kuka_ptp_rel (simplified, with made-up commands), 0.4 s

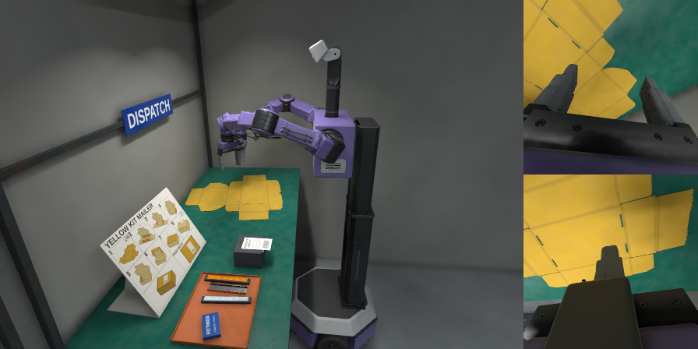R joints 112 44 60 95 -49 -89 65, 534 -223 190, -1 0 -100, 10 -99 0, 0. L joints 120 23 62 87 -33 -93 37, 532 85 271, -1 0 -100, 70 71 0, 84. Torso joints 796. Base. Camera 163 1462 797, 14 -91 -38, -99 -14 -3

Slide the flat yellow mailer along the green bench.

R: PTP_REL {A1 -12.56, A2 -6.67, A3 0.24, A4 -12.75, A5 -6.97, A6 9.43, A7 -8.76}
R: GRIP(0.3)
L: PTP_REL {A1 -11.97, A2 -7.21, A3 1.11, A4 -6.32, A5 -10.24, A6 7.09, A7 -12.69}
